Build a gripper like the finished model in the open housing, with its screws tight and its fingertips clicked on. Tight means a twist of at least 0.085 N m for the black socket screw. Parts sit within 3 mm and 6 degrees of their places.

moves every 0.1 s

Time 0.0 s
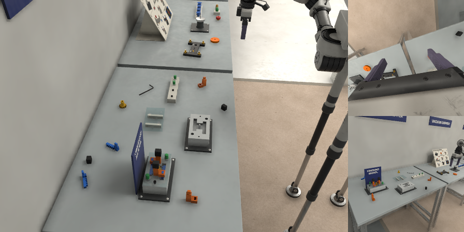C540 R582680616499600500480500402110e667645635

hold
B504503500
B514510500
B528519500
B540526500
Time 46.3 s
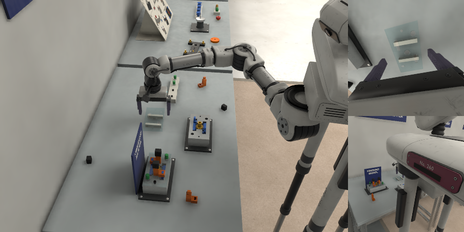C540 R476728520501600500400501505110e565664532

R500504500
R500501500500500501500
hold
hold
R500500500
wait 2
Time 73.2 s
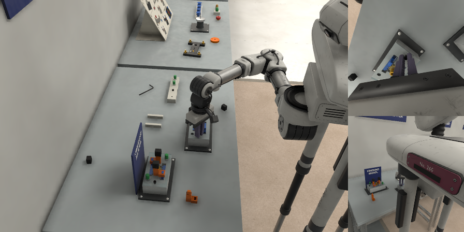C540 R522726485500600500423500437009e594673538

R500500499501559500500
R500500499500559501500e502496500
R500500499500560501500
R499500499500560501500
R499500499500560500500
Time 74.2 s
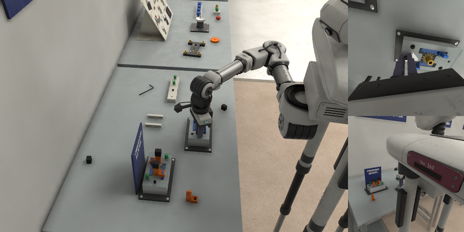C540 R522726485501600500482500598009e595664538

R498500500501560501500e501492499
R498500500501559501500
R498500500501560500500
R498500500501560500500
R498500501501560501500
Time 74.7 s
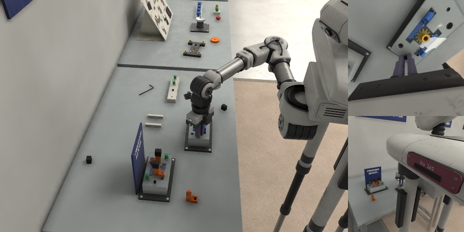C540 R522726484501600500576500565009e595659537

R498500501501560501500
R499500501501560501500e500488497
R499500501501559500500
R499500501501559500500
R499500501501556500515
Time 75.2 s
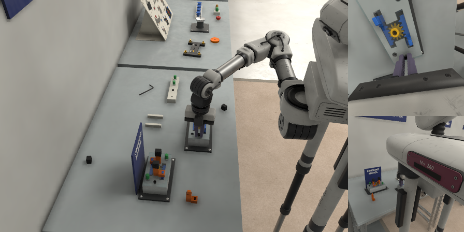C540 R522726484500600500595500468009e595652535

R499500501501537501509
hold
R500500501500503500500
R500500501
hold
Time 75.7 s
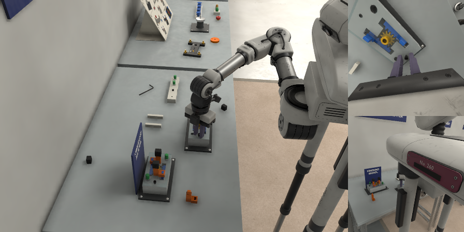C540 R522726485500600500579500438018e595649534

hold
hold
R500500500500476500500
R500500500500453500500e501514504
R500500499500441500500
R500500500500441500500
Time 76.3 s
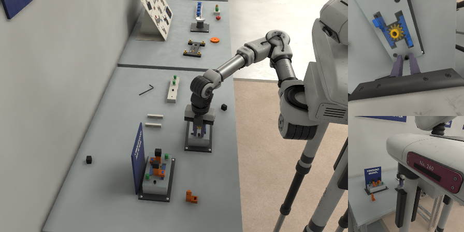C540 R522726485500600500599500485018e596653535

R500500500500441500500
R500500500499441499500
R500500499499440499500e499516504
R500500500500440500500
R500500500500440500500
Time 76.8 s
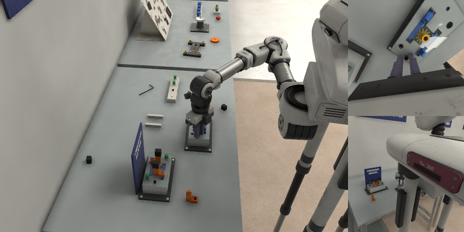C540 R522726485500600500563500578018e595660537

R500500500500441500500
R500500499499441500500
R500500500499440500500
R500500500500440500500
R500500500500440500500e499514502
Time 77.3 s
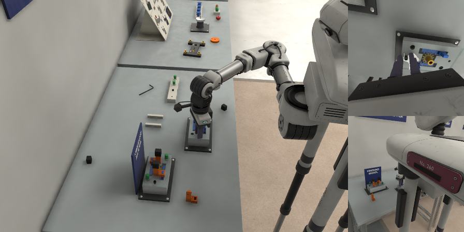C540 R522726485500600500465500593018e595665538

R500500500500441500500
R500500500499441499500
R500500500500440499500
R500500500499440500500
R500500500499440500500
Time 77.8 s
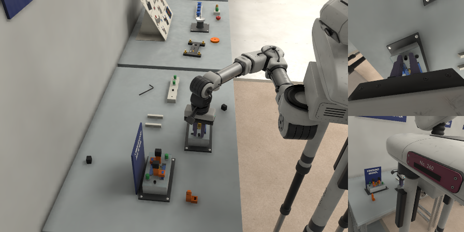C540 R522726485500600500404500527018e594670538

R500500500500441500500
R500500500500441500500
R500500500500440500500
R500500500499440499500e499511501
R500500500499440499500
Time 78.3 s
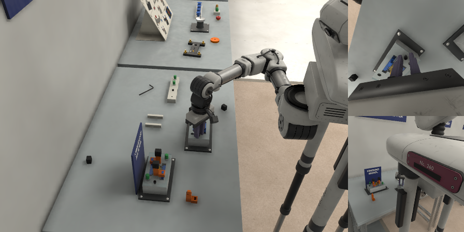C540 R522725485500600500436500423018e594674538

R500501500499441500500
R500500500500441500500
R500500499500440500500
R500500499500444500500
R500500500500464500500
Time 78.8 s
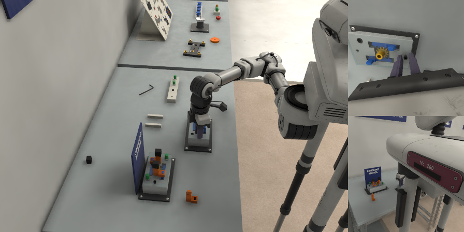C540 R522726484500600500532500405018e594677538

R500500501500485500500
R500500500
R500500500500500500482
hold
R500500500
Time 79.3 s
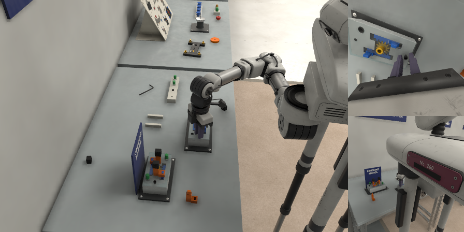C540 R522726485500600500545500411011e594678538

hold
R500500500500504500500
R500500500500523500500
R500500500500544500500e500498500
R500500500500557500500
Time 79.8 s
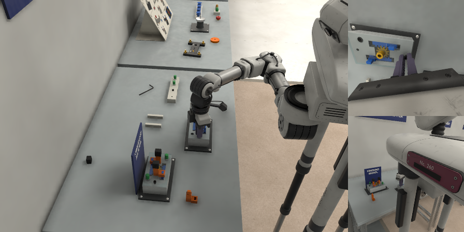C540 R522726485500600500516500401008e594677538

R500500500501559500500
R500500499501560500500
R500500499501560500500
R500500499500560500500e501495500
R500500499500559500500
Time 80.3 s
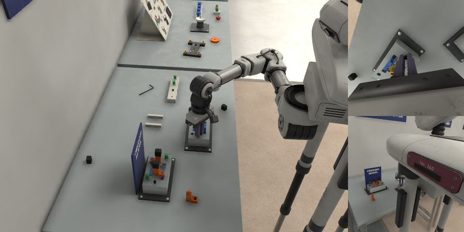C540 R522726485500600501430501429008e594673538

R500500499500559501500
R500500499501559501500
R500500499501560500500e500494500
R500500499500560500500
R499500499500560501500
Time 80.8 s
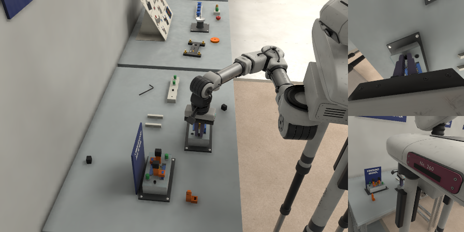C540 R522726485501600500406500534008e595670538

R499500499500559501500
R499500499500559501500
R499500499500560501500
R499500499501560501500
R498500499501559501500e499492499
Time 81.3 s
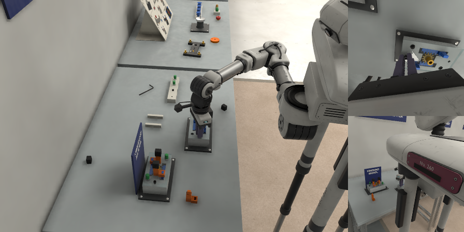C540 R522726485500600500482500598008e595664538

R498500500501559500500
R498500500500560501500
R498500500501560501500
R498500500501560501500
R498500500501559501500
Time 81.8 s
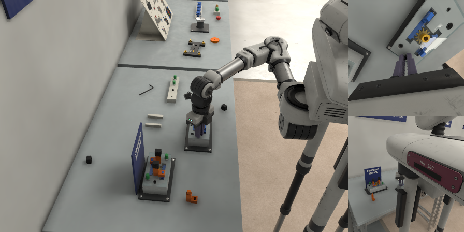C540 R522726484500600500576500565008e595659537

R498500501501560501500
R499500501501560500500e499488497
R499500501500560500500
R499500501501560501500
R499500501501556500514
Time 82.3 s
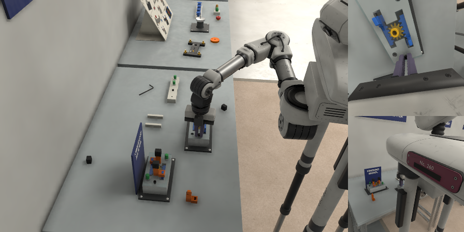C540 R522726484500600500595500467008e595652535

R499500501501536500510
R500500501500515500500
hold
R500500501
hold
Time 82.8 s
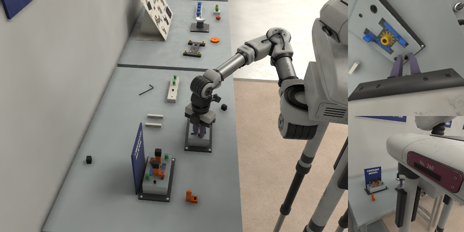C540 R522726485500600500579500439018e596649534

hold
hold
R500500500500477500500
R500500500500454500500e500514504
R500500500500441500500
R500500500500440500500
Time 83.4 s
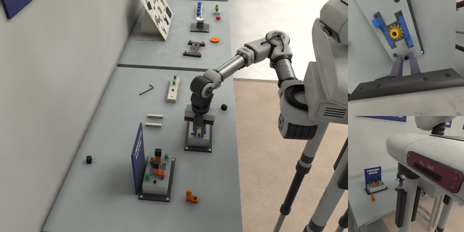C540 R522726485500600500599500485018e596654536

R500500499500440500500
R500500499500441500500
R500500500500441500500e500514503
R500500500500441499500
R500500500499440499500
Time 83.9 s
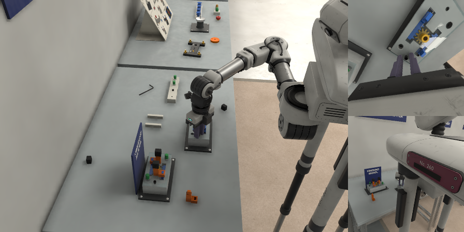C540 R522726485500600500563500578018e595660537

R500500500499440500500
R500500500499441500500
R500500500500441500500e499513502
R500500500500440500500
R500500500500440500500
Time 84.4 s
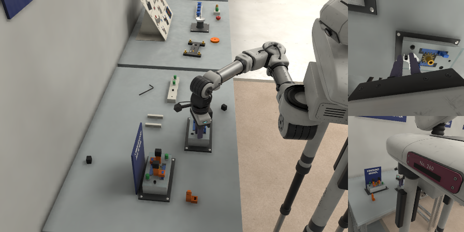C540 R522726485500600500465500594018e595666538

R500500500499441500500
R500500500499441500500
R500500500500440500500
R500500500500440500500
R500500500500441499500e497512501
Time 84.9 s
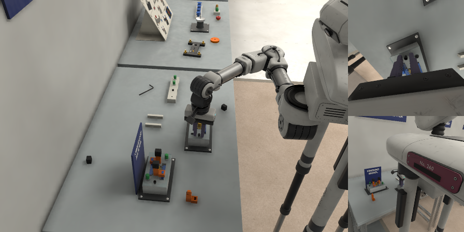C540 R522726485500600500404500527018e595670538

R500500500500441499500
R500500500499440500500
R500500500499440500500
R500500500499441500500
R500500499500441500500
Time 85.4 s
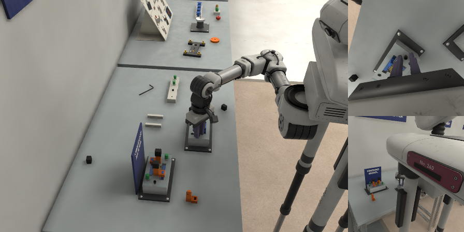C540 R522726485500600500436500424018e594675538

R500500500500440500500
R500500500500440500500
R500501500500441499500
R500501500500444499500e499508501
R500500500500463500500
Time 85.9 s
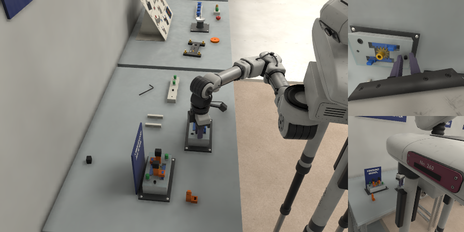C540 R522726485500600500523500403018e594677538

hold
R500500500500498500500
R500500500500500500482
R500500500
hold
hold
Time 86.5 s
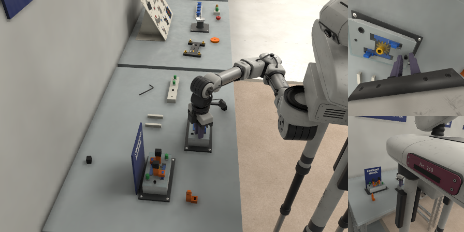C540 R522726485500600500544500410011e594678538

hold
hold
R500500500500504500500
R500500500500523500500
R500500500500544500500
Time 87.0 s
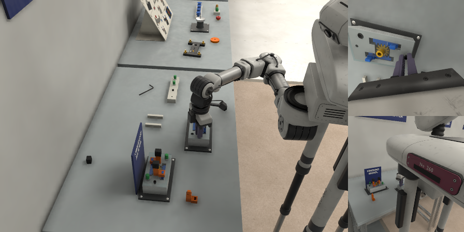C540 R522726485500600500525500403009e594678538

R500500500500557500500
R500500499500559500500
R500500499501560500500e498497500
R500500499501560500500
R500500499500560500500
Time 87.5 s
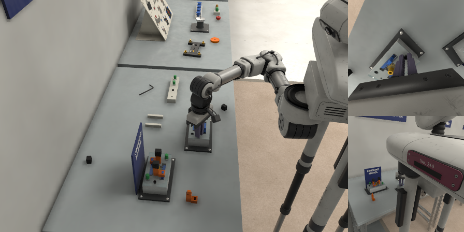C540 R522726485500600501429501429009e594675538

R500500499500559500500
R500500499500559500500
R500500499500559501500
R500500499501560501500
R499500499501560500500
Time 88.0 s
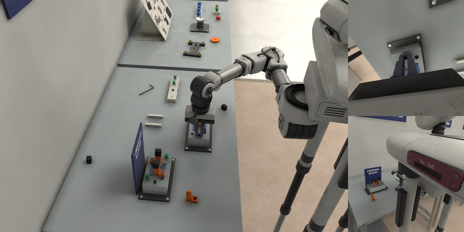C540 R522726485500600500403500525009e595671538

R499500499500559500500
R499500499500559501500
R499500499501560501500
R499500499501560501500
R499500499500559501500
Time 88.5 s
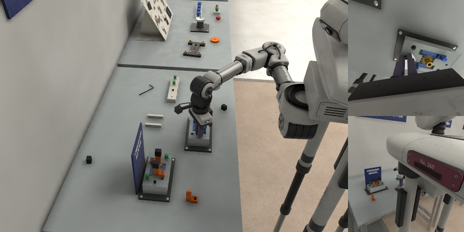C540 R522726485501600500463500593009e595666538

R499500500500559501500
R499500500501560501500e500492498
R499500500501560500500
R499500500501560500500
R499500500501560501500
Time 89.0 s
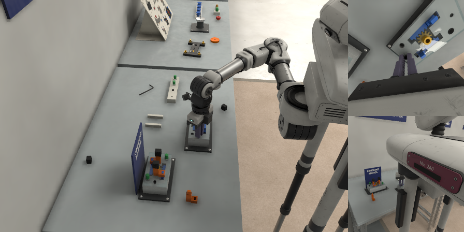C540 R522726484500600500569500572009e595661537

R499500500501559501500
R499500501501559500500
R499500501500560500500e499489497
R499500501501560500500
R499500501501560500500
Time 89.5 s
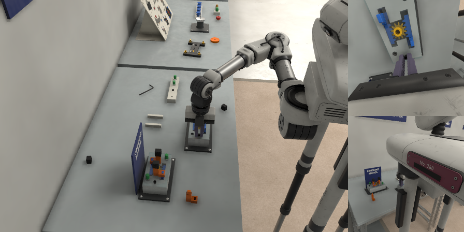C540 R522726484500600500599500487009e595654536

R499500501501556500515
R499500501501537501509
hold
hold
R500500501500500500500
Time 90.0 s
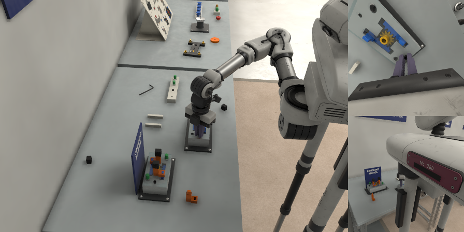C540 R522726484500600500579500438009e595650534

hold
hold
hold
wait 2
R500500500500476500500
R500500500500453500500e500515504
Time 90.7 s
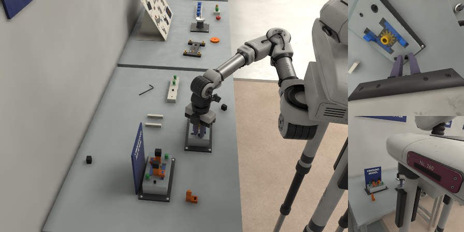C540 R522726485500600500585500447018e596650535

R500500500500441499500
R500500500500441499500
R500500499499440500500
R500500499499440500500
R500500500500440500500e499515503
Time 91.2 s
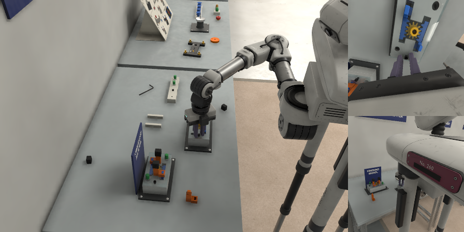C540 R522726484500600500589500546018e596658536

R500500500500441500500
R500500500500441500500
R500500500500440500500
R500500500500440499500
R500500500499440499500
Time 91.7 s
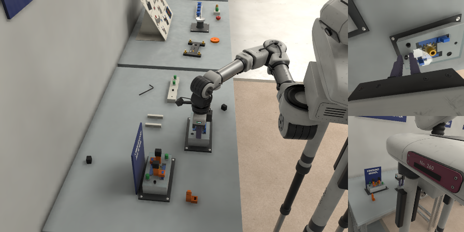C540 R522726485500600500515500599018e595664538

R500500500499441500500e499514501
R500500500499441500500
R500500500500440500500
R500500500500440500500
R500501500499440500500
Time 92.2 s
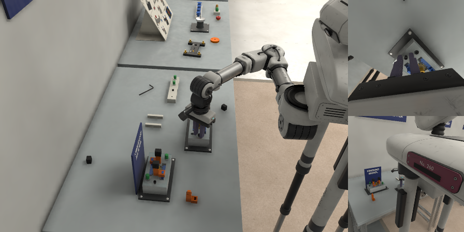C540 R522726485500600500416500555018e595669538

R500500500499441500500
R500500500500441500500
R500500500500440500500e498509500
R500500500500440499500
R500500500500440499500
